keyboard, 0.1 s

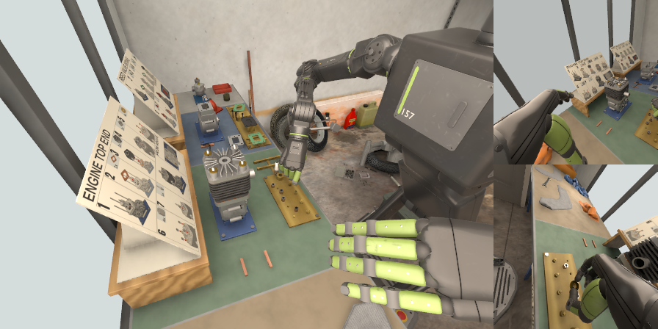R 140 547 552, 1 100 -1, -36 -1 -93, 7, tips 18 31 107, 18 61 109, 7 44 63, -10 41 57, -22 41 52. L 164 264 145, -19 86 47, 96 27 -10, 96, tips 8 30 114, 22 -117 119, 4 -118 124, -14 -119 117, -38 -123 85. Base. Camera 623, -3 65 76, 100 4 0

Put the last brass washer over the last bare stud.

R> a7 r22 s3 x7 ring 0 2 -1 little -1 1 -1
